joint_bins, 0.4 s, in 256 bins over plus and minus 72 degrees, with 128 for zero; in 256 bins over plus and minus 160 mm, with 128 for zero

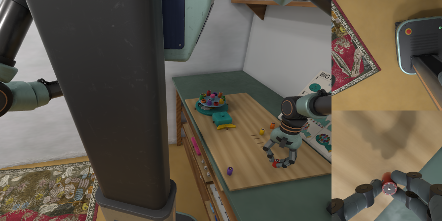R joints -48 49 108 39 -55 133, 176 -431 71, 0 0 -100, -45 -90 0, 8, tips 0 -13 145, 12 13 146, -12 12 146. L joints -48 16 127 11 -77 90, 158 281 111, 0 0 -100, -17 -99 0, 126, tips 0 75 145, 12 -74 147, -12 -74 147. Torso joints 919. Base. Camera -372 -173 608, 81 24 -54, 26 -97 -4

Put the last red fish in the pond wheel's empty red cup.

155 105 130 115 96 120 0 128 128 128 128 128 128 128 128 128 128 128 128 128 128 128 255 128 128 128 128 128 128 128 128 128 128 128 128 128
